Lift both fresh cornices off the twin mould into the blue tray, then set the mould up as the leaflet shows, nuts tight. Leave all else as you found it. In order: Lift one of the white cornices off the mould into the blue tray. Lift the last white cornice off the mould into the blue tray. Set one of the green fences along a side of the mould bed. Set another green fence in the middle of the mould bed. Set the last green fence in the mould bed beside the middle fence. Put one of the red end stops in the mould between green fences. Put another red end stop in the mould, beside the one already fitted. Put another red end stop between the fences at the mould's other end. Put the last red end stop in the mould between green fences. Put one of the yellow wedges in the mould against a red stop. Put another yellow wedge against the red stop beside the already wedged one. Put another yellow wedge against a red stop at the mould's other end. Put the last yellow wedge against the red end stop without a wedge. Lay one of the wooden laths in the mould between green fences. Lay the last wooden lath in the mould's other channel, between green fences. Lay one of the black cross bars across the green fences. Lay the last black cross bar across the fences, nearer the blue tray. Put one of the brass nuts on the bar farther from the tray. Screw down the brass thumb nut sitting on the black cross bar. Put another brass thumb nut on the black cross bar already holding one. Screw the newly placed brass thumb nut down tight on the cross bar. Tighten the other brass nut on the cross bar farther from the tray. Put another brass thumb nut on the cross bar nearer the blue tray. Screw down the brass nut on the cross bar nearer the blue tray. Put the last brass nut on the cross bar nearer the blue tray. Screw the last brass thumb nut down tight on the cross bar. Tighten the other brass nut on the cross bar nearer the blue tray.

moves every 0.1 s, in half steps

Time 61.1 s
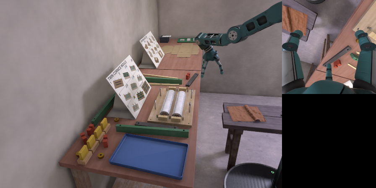C528 R610642582500600500405500530148t500416653i573542653m427542653e629568534

hold
E510496
E533486
E559475
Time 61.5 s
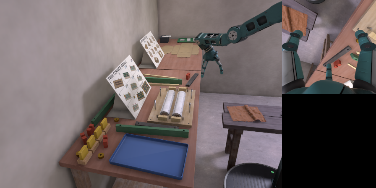C528 R610642582500600500405500530148t500416653i573542653m427542653e629568534

E574468
E565472
hold
hold
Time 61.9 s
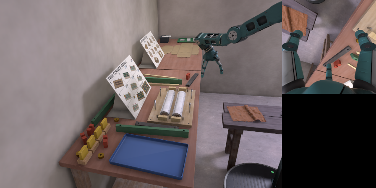C528 R610642582500600500405500530148t500416653i573542653m427542653e629568534

hold
hold
hold
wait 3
R494502496500496502500
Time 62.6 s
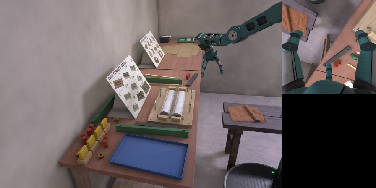C528 R610642582500600500405500530148t500416653i573542653m427542653e629568534

R481504489500488504500
R467506480498480506500
R455508472498472508500
R444508463498464510500
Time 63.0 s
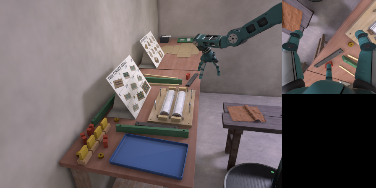C528 R602644577495600499401495514148t500416653i573542653m427542653e627571530

R435510449499454512500
R429510435497446512500
R428508423497440512500
R432506413499434512500
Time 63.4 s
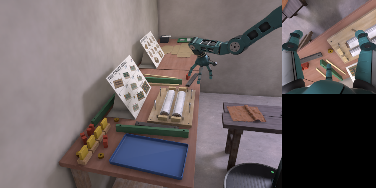C528 R587645563488599493404487475148t500416653i573542653m427542653e625579519

R439502403499430512500
R449498394500424510500
R461494390500422508500
R473492387502420506500
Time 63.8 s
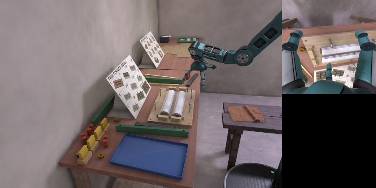C528 R578645544487598487427482434148t500416653i573542653m427542653e628589503

R485486389504422504500
R497484394506424504500
R509480401508426502500
R518478411510430500500
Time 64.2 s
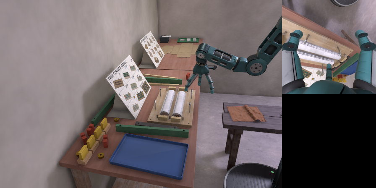C528 R578641520494599487479486403148t500416653i573542653m427542653e636597489

R524474423510434498500
R527474435512440497500
R527476447512448499500
R526478457510456500500
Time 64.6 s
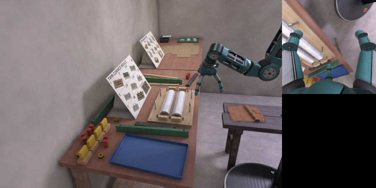C528 R583636508499600494516494401148t500416653i573542653m427542653e646602481

R524480465508464500500
R519482475508472500500
R513488483506480498500
R508494492502490498500
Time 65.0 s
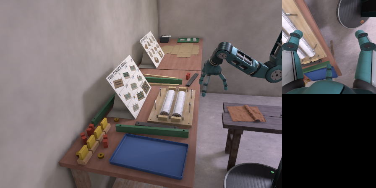C528 R587633502500600500537500407148t500416653i573542653m427542653e652603478

hold
hold
hold
B503500502
B511500509
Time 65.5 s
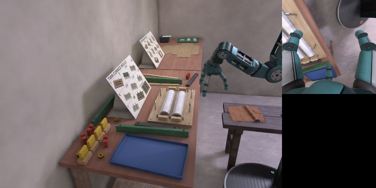C528 R587632502500600500538500407148t500416653i573542653m427542653e653603478

R498500500 B523500519
B536501528
B546501536
R488504500 B555502542
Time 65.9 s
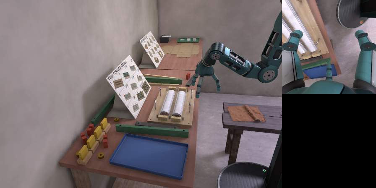C528 R573632498500600500544500410148t500416653i573542653m427542653e639603479

B561503548
B566503552
B568503552
B569503552
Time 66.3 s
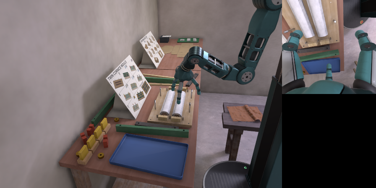C528 R544632488500600500557500418148t500416653i573542653m427542653e612603479

R500502498500498500500 B567504553
B563503550
B557503543
R504496499 B550502536
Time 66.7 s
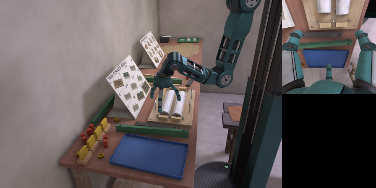C528 R519633475501600500568499426148t500416653i573542653m427542653e587603474

B540502530
B528501521
R504498501 B516501512
R505498504
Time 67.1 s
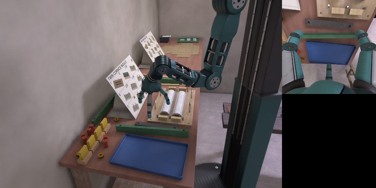C528 R504633465501600500573499432148t500416653i573542653m427542653e574603471

R507498503499502502500
hold
R502498501
hold
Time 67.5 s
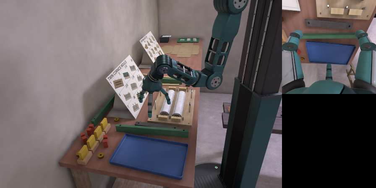C528 R505632465500600500573500431148t500416653i573542653m427542653e574603471

hold
hold
hold
hold
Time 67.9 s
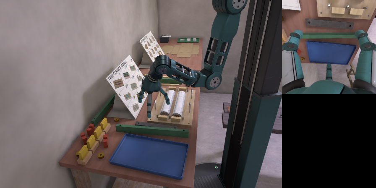C528 R504632465500600500573500432148t500416653i573542653m427542653e574603471

R506500507500502500500t500504500i496498500m504498500 B500500500
R513502516500504500500t500510500i492495500m508495500
R528508537500510500500t500512500i490494500m510494500
R543512558500516500500t500510500i491495500m509495500
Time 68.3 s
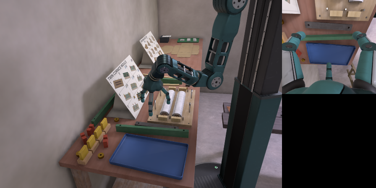C528 R507633468500600500571500429134t500425653i565538653m435538653e577604472

R556514574500522500500t500507500i491495500m509495500
R564514582500524500500t500505500i491495500m509495500
R565518584500524500500t500505500i491495500m509495500
R563522584503524499500t500506500i491495500m509495500
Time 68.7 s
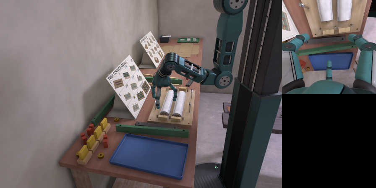C528 R518636483500600499560499420115t500432653i556532653m444532653e590605475

R562524581503524499500t500507500i491495500m509495500
R562524581501522498500t500508500i496498500m504498500
R564522582500522500500t500508500i497498500m504498500
R563518584502524501500t500498500m501499500
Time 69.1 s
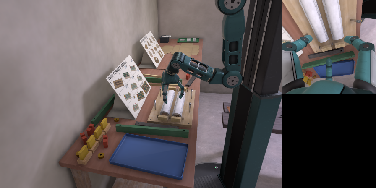C528 R531641500500600499546499411097t500441653i548528653m452528653e601604472

R563512584503524499500t500504500i487493499m513493499
R561506583503524499500t500499500i499499500m501500500
R555512572503520499500t500505500
R543520558503516499500i501500500m499500500
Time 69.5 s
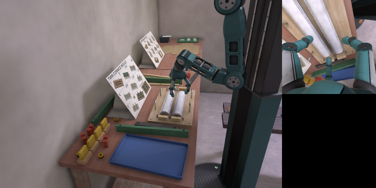C528 R545643518500600499528499404088t500443653i543525653m457525653e603603466

R528532537503510499500t500504500i503502500m497502500
R514538519
R504532506500502500500
R500520500
